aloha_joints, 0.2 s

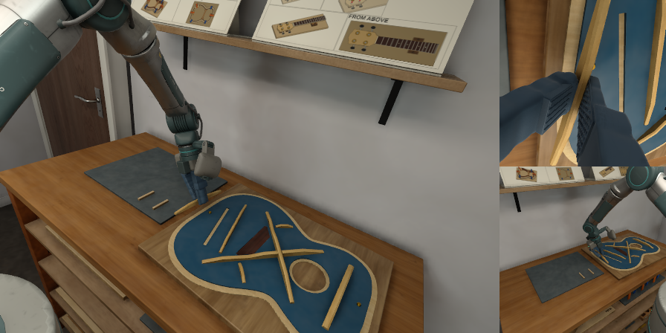R joints -10 43 97 -28 49 -138, 592 10 70, -3 -37 -93, -19 -91 37, 7. Torso joints 273. Base. Camera 88 -383 548, 79 39 -47, 51 -85 14
[-0.176, 0.755, 1.698, -0.491, 0.851, -2.414, 0.08, 0.273, 0.000, 0.000, 0.000]

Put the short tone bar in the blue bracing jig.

[-0.122, 0.710, 1.796, -0.578, 0.723, -2.543, 0.09, 0.273, 0.000, 0.000, 0.000]
